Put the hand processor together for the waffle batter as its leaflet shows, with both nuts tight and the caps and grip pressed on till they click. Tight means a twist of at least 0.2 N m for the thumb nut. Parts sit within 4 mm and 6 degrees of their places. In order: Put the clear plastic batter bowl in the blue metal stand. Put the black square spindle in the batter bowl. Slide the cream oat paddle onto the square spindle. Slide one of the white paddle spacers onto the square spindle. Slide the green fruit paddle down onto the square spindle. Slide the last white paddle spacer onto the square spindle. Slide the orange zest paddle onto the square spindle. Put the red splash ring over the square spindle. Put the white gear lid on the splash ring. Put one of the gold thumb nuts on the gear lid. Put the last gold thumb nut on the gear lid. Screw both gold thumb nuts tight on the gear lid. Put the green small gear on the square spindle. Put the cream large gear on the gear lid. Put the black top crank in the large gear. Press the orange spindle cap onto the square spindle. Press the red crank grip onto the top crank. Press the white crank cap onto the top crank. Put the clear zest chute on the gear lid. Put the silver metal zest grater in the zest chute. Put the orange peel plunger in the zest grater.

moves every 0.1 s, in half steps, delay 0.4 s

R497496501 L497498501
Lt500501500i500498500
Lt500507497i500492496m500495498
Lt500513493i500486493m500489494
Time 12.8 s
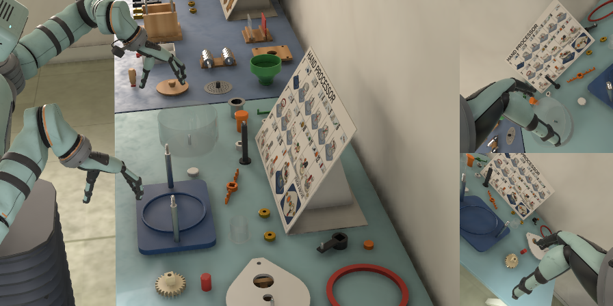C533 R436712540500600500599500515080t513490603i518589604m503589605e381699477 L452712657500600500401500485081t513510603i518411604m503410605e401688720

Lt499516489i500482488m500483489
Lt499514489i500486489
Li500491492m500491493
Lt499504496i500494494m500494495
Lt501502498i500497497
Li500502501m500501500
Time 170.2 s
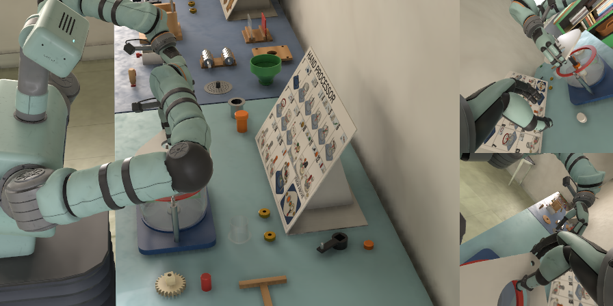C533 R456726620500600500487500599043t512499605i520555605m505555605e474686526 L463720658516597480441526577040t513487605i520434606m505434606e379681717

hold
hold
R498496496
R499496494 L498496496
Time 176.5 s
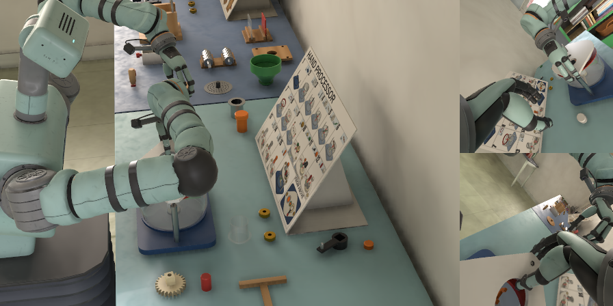C533 R455736624502600502483498598043t513499605i519556606m503555605e476692529 L463720658516597480441526577040t513487605i520434606m505434606e379681717

R498508499
hold
hold
hold
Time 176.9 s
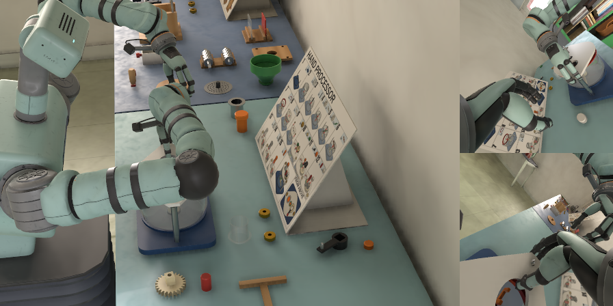C533 R455739625500600502483498599043t513499605i519556606m503555605e477695530 L463720658516597480441526577040t513487605i520434606m505434606e379681717

R499498497t497521500i499490497m501491497
Rt501500500i500499500m500499500
Rt500499500i500501500m500501500
Rt499499500i500502500m499502500
Rt499499501i500502500m499502500
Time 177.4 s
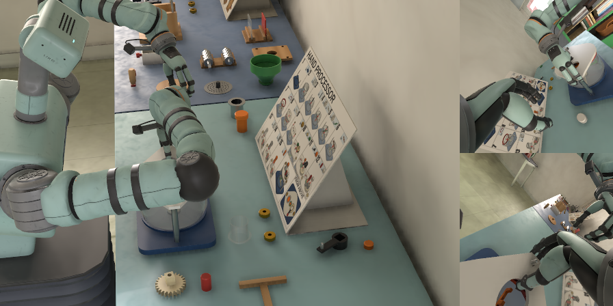C533 R455740625500600502484498599044t512499605i519556606m503555605e477695530 L463720658516597480441526577040t513487605i520434606m505434606e379681717

R497496498t499499500i500502500m500502500
Rt500495499i500508500m501508500
Ri500513500m502514500
Ri500515499m502515499
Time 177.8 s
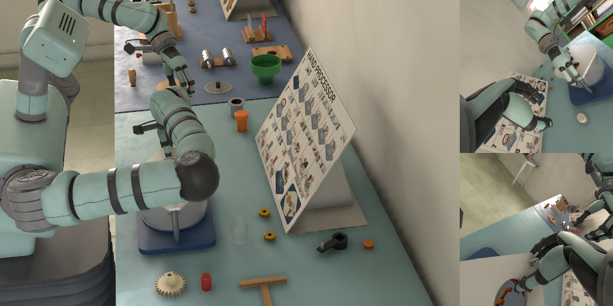C533 R455740625501600502483498599049t512496605i519558606m502558606e477695530 L464720658516597480441526577040t513487605i520434606m505434606e379681717

Rt500501500
Rt500502501m501505500
Rt500503500
R497488498t500504500
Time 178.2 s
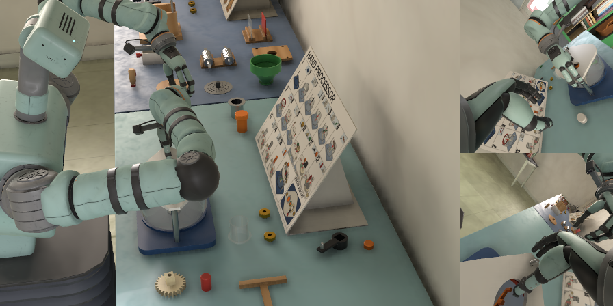C533 R455740625501600502483498599066t512492604i520571606m504571606e477695530 L464720658516597480441526577040t513487605i520434606m505434606e379681717

R497474498t500504500
R499458497t500504500
R499442497t500504500
R498438499t500504500
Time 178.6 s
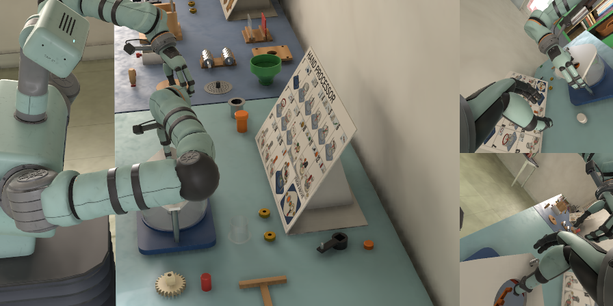C533 R455739625500600502483498599068t513495604i520576605m505576605e477695530 L464720658516597480441526577040t513487605i520434606m505434606e379681717

R498448499t500504500
R498464496
R498482496
hold
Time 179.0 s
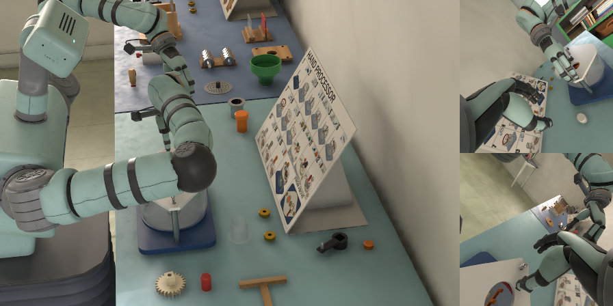C533 R455729625501600502483498599063t513500604i520576605m505576605e475688530 L464720658516597480441526577040t513487605i520434606m505434606e379681717

R498498499
hold
R508502491t500505500i500493501m500495500
R525508481
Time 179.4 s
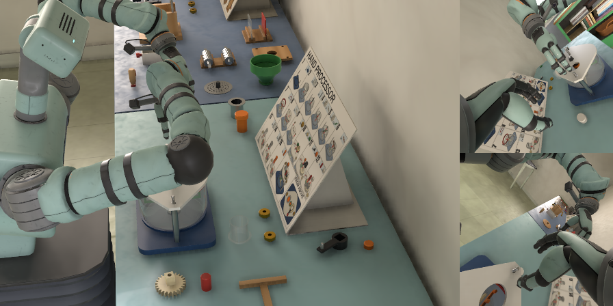C533 R455724625500600502483498599060t513503604i520576605m505576605e474686529 L464720658516597480441526577040t513487605i520434606m505434606e379681717

R549514470t500505500m501495500
R575520461500502500500t500505500i500497500m501496500
R594524457t500510499i500496499m500495499
R607526456498502499500t500501500i500499500m500498500
R613528454498504499500t500499500
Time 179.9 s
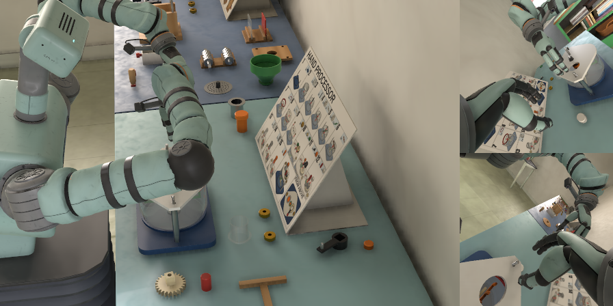C533 R461726621501600502483498599050t513507604i520570606m505571606e475689525 L463720658516597480441526577040t513487605i520434606m505434606e379681717

R613528451
R607530445498502499500t500499500
R601536436
R581542419498502499500
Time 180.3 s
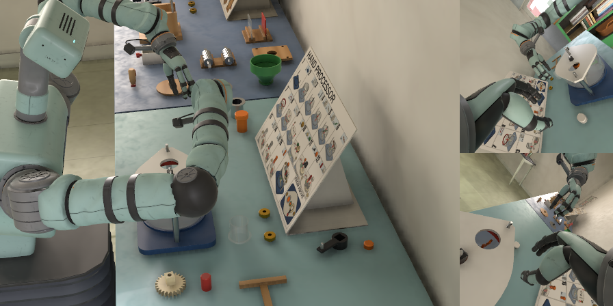C533 R481732613500600501484499599042t513512604i520567605m505568605e476696519 L464720658516597480441526577040t513487605i520434606m505434606e379681717

R552548402e485528447
R528550398
R512546404
R509538422
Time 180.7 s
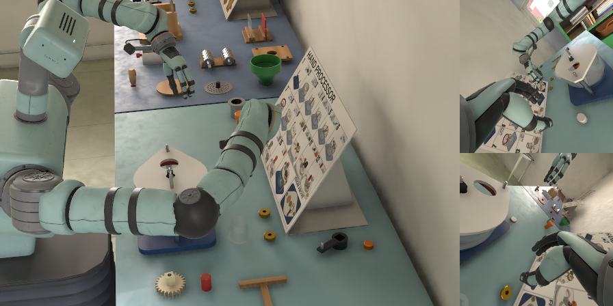C533 R507741598499600501486499599045t513511604i520568606m506568606e475707513 L464720658516597480441526577040t513487605i520434606m505434606e379681717

R515526445
R516514470
hold
hold
